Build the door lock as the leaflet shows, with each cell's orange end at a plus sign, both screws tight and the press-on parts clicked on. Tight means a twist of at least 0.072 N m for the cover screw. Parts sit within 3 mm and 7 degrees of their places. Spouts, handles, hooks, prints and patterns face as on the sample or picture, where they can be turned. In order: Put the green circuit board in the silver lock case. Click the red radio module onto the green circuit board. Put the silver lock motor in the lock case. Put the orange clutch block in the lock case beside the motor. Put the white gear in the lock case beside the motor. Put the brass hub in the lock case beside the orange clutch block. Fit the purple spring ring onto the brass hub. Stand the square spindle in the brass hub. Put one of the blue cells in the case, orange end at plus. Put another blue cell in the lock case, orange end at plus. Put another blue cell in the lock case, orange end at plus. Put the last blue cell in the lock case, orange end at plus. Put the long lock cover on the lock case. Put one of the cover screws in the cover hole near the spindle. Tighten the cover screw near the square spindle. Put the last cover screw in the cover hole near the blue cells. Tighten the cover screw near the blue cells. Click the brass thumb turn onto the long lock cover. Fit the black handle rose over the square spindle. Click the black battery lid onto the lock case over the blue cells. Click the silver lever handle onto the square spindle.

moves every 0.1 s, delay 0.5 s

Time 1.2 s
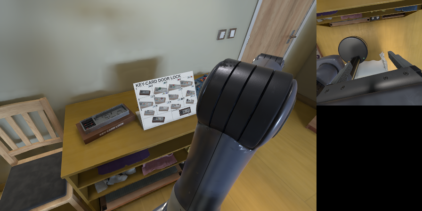C540 R580608350500600500584499554110e526532287

hold
B500498500
B500494500
B500488500
B501481500
B501475500
B501470500
B501464500
B501459500
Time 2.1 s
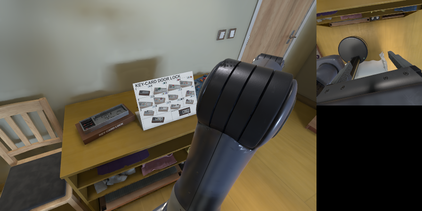C540 R580608350501600500584499554110e526532287

B501455500
B502450500
R500500500 B502446500
B502442500
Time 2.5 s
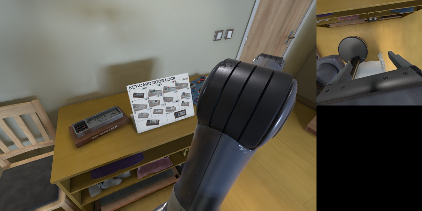C540 R580608350501600500584499554110e526532287

B502438500
B502435500
B502433500
B502430500
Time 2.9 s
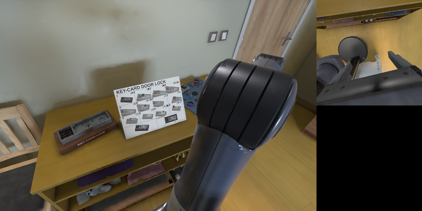C540 R580608350501600500584499554110e523532285

B502428500
B502428500
B502428500
B502428500
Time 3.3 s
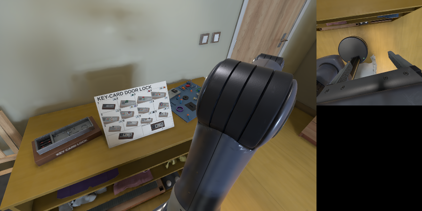C540 R580608350500600500584499554110e526532287

B503428500
B503428500
B502431500
B502434500
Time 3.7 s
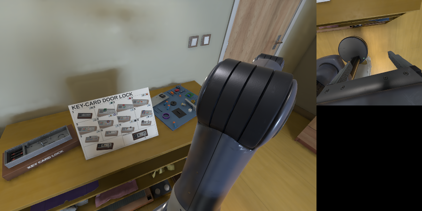C540 R580609350500600500584500554110e526532287

B502436500
B502437500
B502442501
B502445501
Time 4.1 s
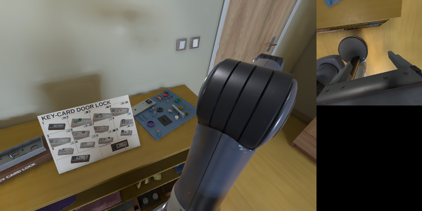C540 R580609350500600500584500554110e526532287

B501450500
B501454499
B501459500
B501465500
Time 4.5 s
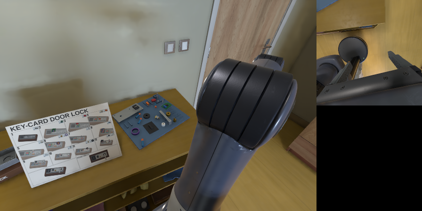C540 R580608350500600500584500554110e526532287

B501470500
B501476500
B501482500
B500488500
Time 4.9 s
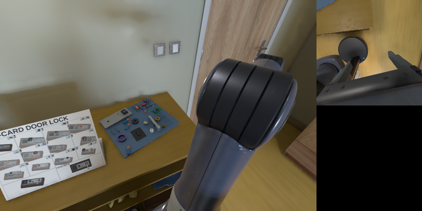C540 R580609350500600500584500554110e525532287

B500494500
hold
hold
hold
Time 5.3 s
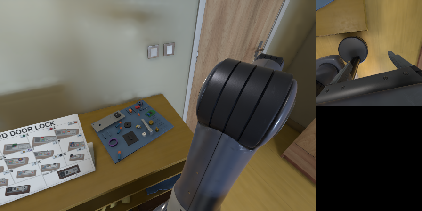C540 R580609350500600500584500554110e525532287

hold
R493502505500502500460
R485505512500504500460
R476509520500506500460
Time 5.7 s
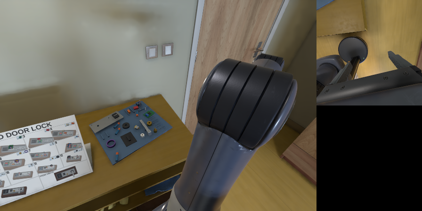C540 R580608350500600500584500554110e526532287

R469513526500509500460
R463515531500511500460
R460515533500513500460
R460515533500515500464
R460515533500516501500
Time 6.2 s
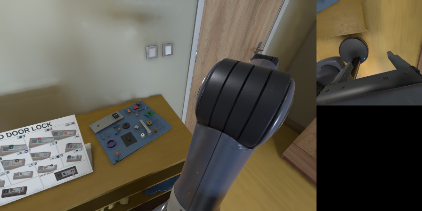C540 R575610354500600500586499551097e525533289

R461515533501516501500
R461515533501516500500
R460515532500517500500
R460515533500518500500
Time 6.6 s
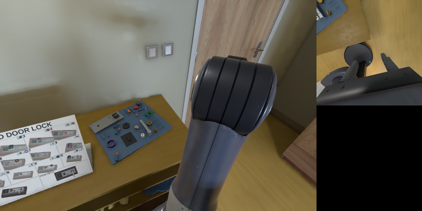C540 R562616366501600500593499537066e524534294

R461515533501518500500
R460516533501518501500
R461516533500518501500
R461515533500518500500
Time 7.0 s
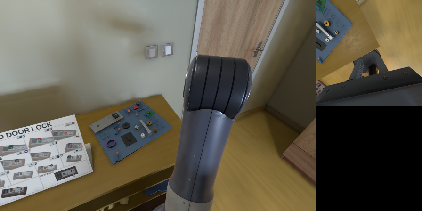C540 R542624383501600500599499510039e521538307

R461515533501518500500
R461515533501517500500
R461515532501516500500
R461515532501515501500
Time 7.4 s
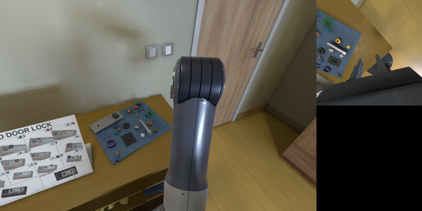C540 R525631398500600500599500483039e517544321

R460515533500515501500
R462515532500514500500
R465514529501511500500
R470511525501508500500
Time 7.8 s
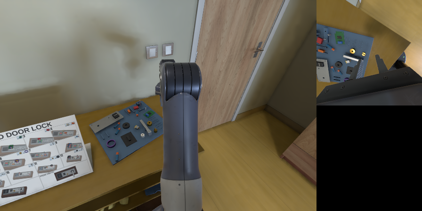C540 R508638413501600499591499458039e509555334

R479507518501506501500
R486505512501504501500
R493502505
R498500501500500500500
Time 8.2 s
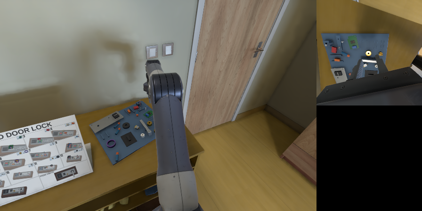C540 R491644427500600499579499439039e501571347

hold
R501499499
hold
hold
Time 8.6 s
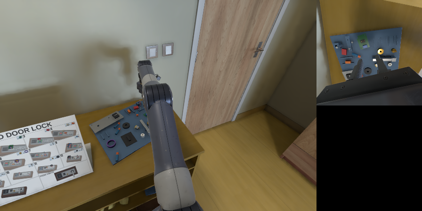C540 R482648435500600500574500433039e498581352

hold
hold
R501498499
hold
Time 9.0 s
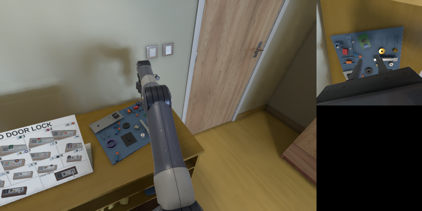C540 R482648435500600500574500433039e498581352

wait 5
R500508500
R500518502
R500530505
R501539507
R501542507
R500538507
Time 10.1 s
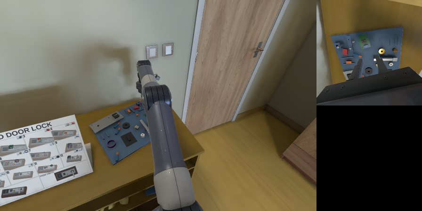C540 R482648435500600500574500433039e498581352

R500527505
R500518503
R500508501
hold
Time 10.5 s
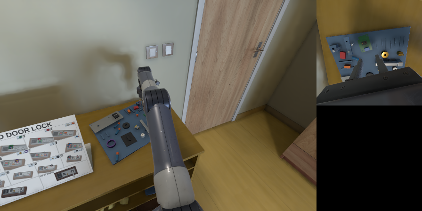C540 R482663438500600500574500433039e497591356

hold
hold
hold
hold
